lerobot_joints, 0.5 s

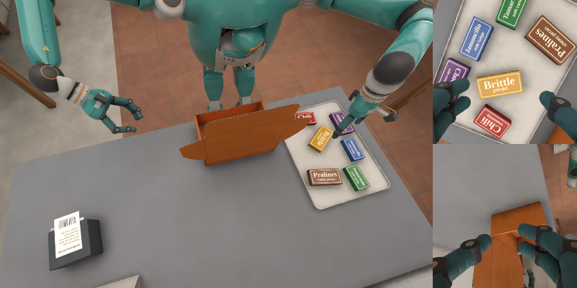R joints 70 120 -67 104 -24 60 1, 410 -404 189, 21 63 -75, -95 31 -1, 29, tips 0 -24 145, 12 23 146, -12 23 147. L joints 89 73 -53 105 -95 98 -10, 521 274 164, 11 7 -99, 48 -88 -1, 80, tips 0 49 146, 12 -48 147, -12 -48 147. Torso joints 422. Base. Camera 771 -186 753, -40 5 -92, 15 99 -1
{"right_j1.pos": 69.6, "right_j2.pos": 119.6, "right_j3.pos": -67.5, "right_j4.pos": 104.2, "right_j5.pos": -24.3, "right_j6.pos": 60.4, "right_j7.pos": 1.1, "right_grip.pos": 23, "right_thumb_x.pos": 0.0, "right_thumb_y.pos": -23.7, "right_thumb_z.pos": 145.2, "right_index_x.pos": 11.5, "right_index_y.pos": 22.7, "right_index_z.pos": 146.4, "right_middle_x.pos": -11.5, "right_middle_y.pos": 22.9, "right_middle_z.pos": 146.6, "left_j1.pos": 88.9, "left_j2.pos": 72.7, "left_j3.pos": -53.0, "left_j4.pos": 104.7, "left_j5.pos": -94.9, "left_j6.pos": 97.7, "left_j7.pos": -9.5, "left_grip.pos": 64, "left_thumb_x.pos": 0.0, "left_thumb_y.pos": 49.2, "left_thumb_z.pos": 145.5, "left_index_x.pos": 11.5, "left_index_y.pos": -48.3, "left_index_z.pos": 147.0, "left_middle_x.pos": -11.5, "left_middle_y.pos": -48.0, "left_middle_z.pos": 146.9, "t1.pos": 422.1, "forward.pos": 0.0, "left.pos": 0.0, "turn_left.pos": 0.0}

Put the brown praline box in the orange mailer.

{"right_j1.pos": 69.6, "right_j2.pos": 119.6, "right_j3.pos": -67.5, "right_j4.pos": 104.1, "right_j5.pos": -24.3, "right_j6.pos": 60.4, "right_j7.pos": 1.0, "right_grip.pos": 24, "right_thumb_x.pos": 0.0, "right_thumb_y.pos": -24.0, "right_thumb_z.pos": 145.3, "right_index_x.pos": 11.5, "right_index_y.pos": 23.0, "right_index_z.pos": 146.5, "right_middle_x.pos": -11.5, "right_middle_y.pos": 23.3, "right_middle_z.pos": 146.7, "left_j1.pos": 91.9, "left_j2.pos": 63.2, "left_j3.pos": -56.2, "left_j4.pos": 91.8, "left_j5.pos": -100.0, "left_j6.pos": 99.7, "left_j7.pos": 6.6, "left_grip.pos": 65, "left_thumb_x.pos": 0.0, "left_thumb_y.pos": 50.3, "left_thumb_z.pos": 145.6, "left_index_x.pos": 11.5, "left_index_y.pos": -49.7, "left_index_z.pos": 146.9, "left_middle_x.pos": -11.5, "left_middle_y.pos": -49.1, "left_middle_z.pos": 146.8, "t1.pos": 422.1, "forward.pos": -0.1, "left.pos": -0.2, "turn_left.pos": 0.0}
